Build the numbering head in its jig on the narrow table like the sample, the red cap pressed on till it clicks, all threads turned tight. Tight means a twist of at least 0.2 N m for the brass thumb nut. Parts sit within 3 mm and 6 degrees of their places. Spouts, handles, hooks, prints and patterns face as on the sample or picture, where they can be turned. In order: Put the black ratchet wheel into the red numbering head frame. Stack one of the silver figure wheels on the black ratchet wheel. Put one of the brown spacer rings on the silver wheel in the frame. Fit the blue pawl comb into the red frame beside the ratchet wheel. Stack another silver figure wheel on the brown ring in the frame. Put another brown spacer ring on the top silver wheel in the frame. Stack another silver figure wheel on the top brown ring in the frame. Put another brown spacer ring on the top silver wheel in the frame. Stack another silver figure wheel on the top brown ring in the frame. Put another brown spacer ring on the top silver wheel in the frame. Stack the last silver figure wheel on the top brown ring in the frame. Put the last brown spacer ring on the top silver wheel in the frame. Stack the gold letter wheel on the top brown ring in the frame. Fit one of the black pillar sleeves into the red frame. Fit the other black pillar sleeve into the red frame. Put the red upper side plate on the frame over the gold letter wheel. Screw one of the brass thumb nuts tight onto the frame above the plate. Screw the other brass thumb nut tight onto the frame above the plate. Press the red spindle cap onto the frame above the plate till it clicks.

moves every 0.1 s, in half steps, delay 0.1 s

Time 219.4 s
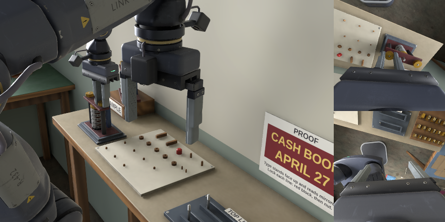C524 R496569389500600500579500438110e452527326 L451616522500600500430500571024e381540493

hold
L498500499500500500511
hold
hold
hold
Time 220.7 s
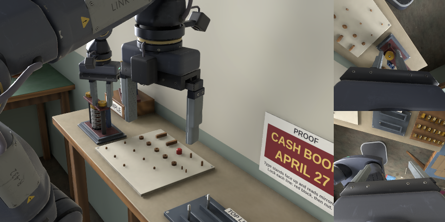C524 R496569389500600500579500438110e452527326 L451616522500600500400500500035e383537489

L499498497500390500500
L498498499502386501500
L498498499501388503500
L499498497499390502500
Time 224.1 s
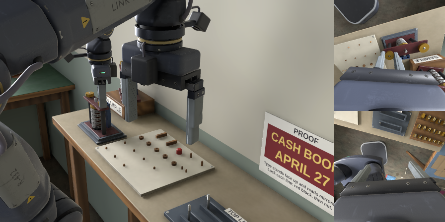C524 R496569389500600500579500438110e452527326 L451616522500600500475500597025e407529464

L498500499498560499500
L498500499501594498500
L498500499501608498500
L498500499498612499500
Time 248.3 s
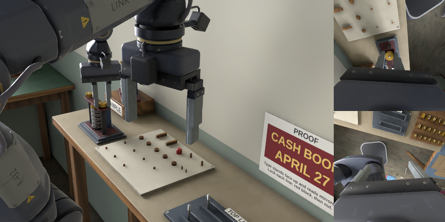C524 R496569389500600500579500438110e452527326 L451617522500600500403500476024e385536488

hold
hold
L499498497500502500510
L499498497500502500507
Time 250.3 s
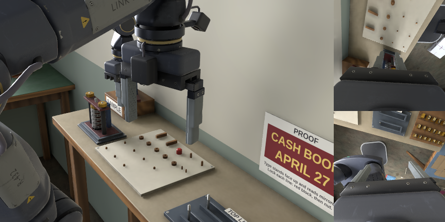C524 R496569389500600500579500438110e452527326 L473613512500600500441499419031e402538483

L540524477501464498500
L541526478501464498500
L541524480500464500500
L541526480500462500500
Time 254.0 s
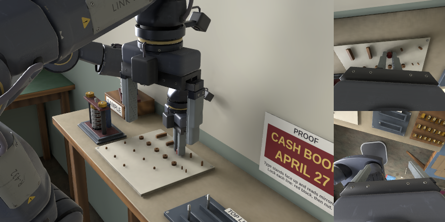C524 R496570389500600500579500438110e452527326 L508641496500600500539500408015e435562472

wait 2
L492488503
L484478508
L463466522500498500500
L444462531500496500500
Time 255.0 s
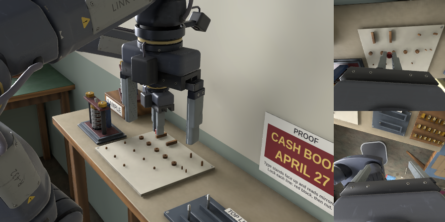C524 R496570389500600500579500438110e452527326 L488626507501600501544500410015e419545477

L418448546499494502500
L416448548500494500500
L416450548500492500500
L416456546500492500500
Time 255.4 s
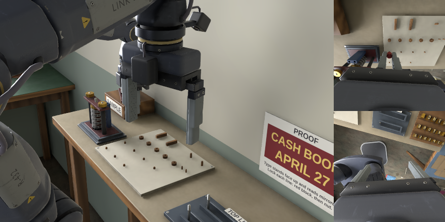C524 R496569389500600500579500438110e452527326 L471616517500600500549500413015e405537479

L412464551500492500500
L410474550500494500500
L414484547499494502500
L425492541499494502500
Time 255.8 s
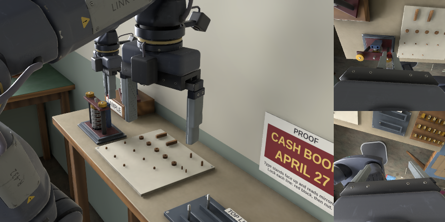C524 R496569389500600500579500438110e452527326 L452610528500600500553500415015e393532480

L449500529
L468504519502498501500
L486510507
L496510500
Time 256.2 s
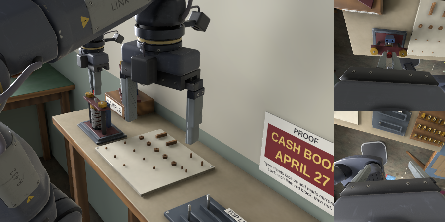C524 R496569389500600500579500438110e452527326 L445611532500600500555501416015e389532481

L499506497
hold
hold
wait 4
L498506499
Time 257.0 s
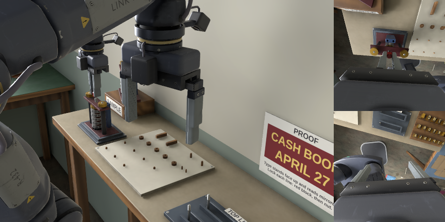C524 R496569389500600500579500438110e452527326 L445612532500600501555501416015e389532481

L498514499
L498516499
L498514499
L498508499
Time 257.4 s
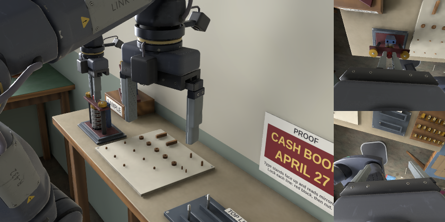C524 R496569389500600500579500438110e452527326 L445615532500600501555501416015e390532482

hold
hold
L498498499500500500510
L498498499500500500507
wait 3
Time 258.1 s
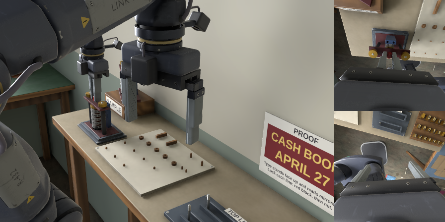C524 R496569389500600500579500438110e452527326 L445615532499600500555501416020e390532482

hold
L498494499
L498486499
L499480497
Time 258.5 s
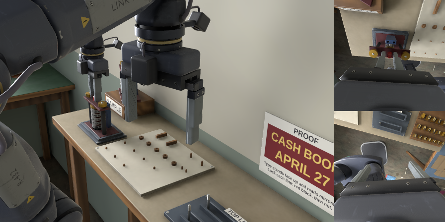C524 R496569389500600500579500438110e452527326 L445614532499600501555501416022e389532482

L499482497
L499488497
hold
hold
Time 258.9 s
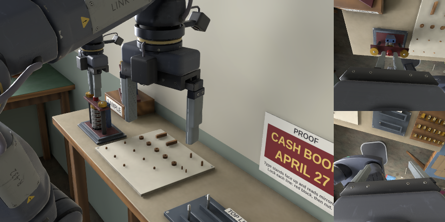C524 R496569389500600500579500438110e452527326 L445612532499600501555501416022e389532481

hold
L498498499501500498478
hold
hold
hold
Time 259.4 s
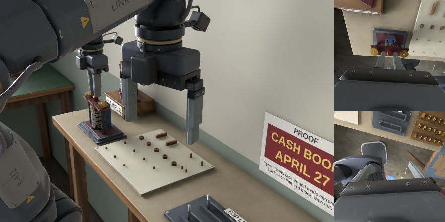C524 R496569389500600500579500438110e452527326 L445612532500600501555501416011e389532481

hold
hold
L498502499
L498506499
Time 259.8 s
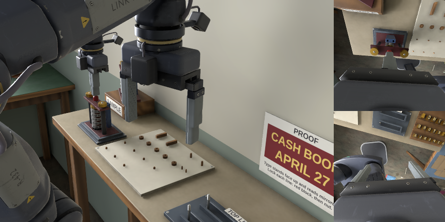C524 R496569389500600500579500438110e452527326 L445612532500600501555501416000e389532481

L498510499
L498510499
L498514499
L498518499
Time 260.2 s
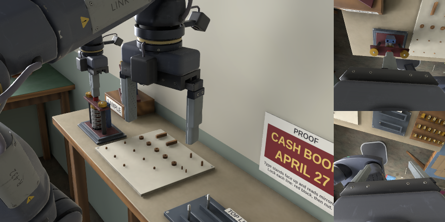C524 R496569389500600500579500438110e452527326 L445613532501600501555501416000e389532482

L498524499
L496526498
L496532498
L496536498
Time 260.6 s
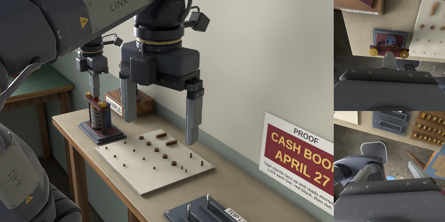C524 R496569388500600500579500438110e452527326 L445613532501600502555501416000e389532481

L498542499497500503500
L498544499
R500500504 L499502502500500500500
L497502501497500501500
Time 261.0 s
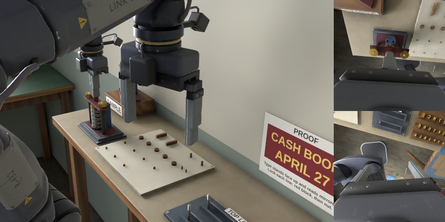C524 R496570388500600500579500438110e452527326 L445613532501600502555501416000e389532481

hold
L499502497500500500500
hold
hold
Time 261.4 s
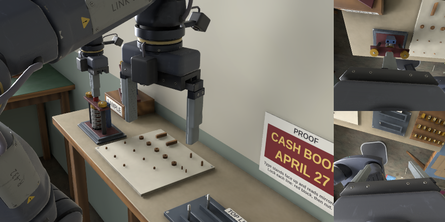C524 R496570389500600500579500438110e452527327 L445613533501600501555501416000e389532482

L495488496497500501540
L492476493500500500540
L475466483506500490540
L454464470512500481540
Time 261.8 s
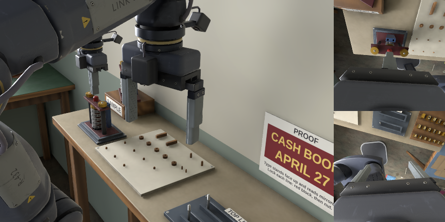C524 R497570389500600500579500438110e452527326 L443609531503600502555501416000e385529479

L435464458515500474540
L428470453517500470540
L434476456515500474540
L447480465513500479540
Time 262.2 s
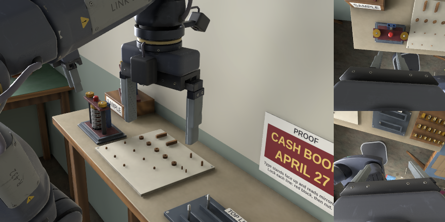C524 R496570389500600500579500438110e452527326 L429603522522597514555500417053e362520464

L468488478507500488527
L483494489505500493500
L492498494
hold
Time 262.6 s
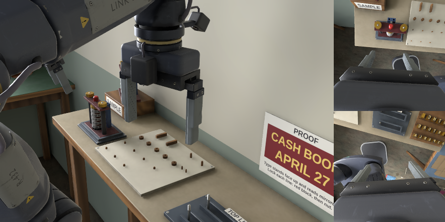C524 R496570389500600500579500438110e452527327 L425601519529594519555500416080e354519458

hold
hold
hold
hold
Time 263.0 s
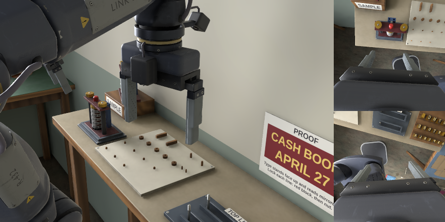C524 R496570389500600500579500438110e452527326 L424601519528594518555500416080e354519458

L501500498
hold
hold
hold
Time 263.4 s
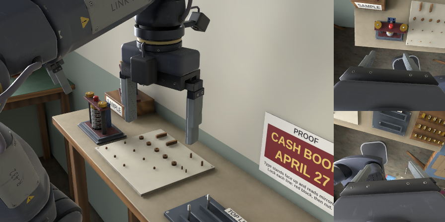C524 R496570389500600500579500438110e452527326 L425601519528594518555500416080e354519458

done
